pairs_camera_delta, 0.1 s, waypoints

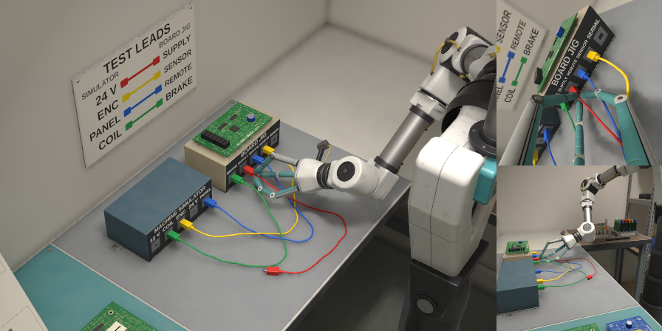R 28 24 2036, -72 0 70, 36 85 38, 10, tips 0 -9 199, 11 6 199, -11 7 199. Base. Camera 1407, 1 -75 -66

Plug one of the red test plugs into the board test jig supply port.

position x=+0 y=+0 z=-1 rotation rx=-0.1 ry=+0.2 rz=-0.6 grip=-8 thumb thumb_x=+0 thumb_y=+5 thumb_z=+0 index index_x=-3 index_y=-1 index_z=+0 middle middle_x=+4 middle_y=-3 middle_z=+0 | base forward=+0 left=+0 turn_left=+0.0
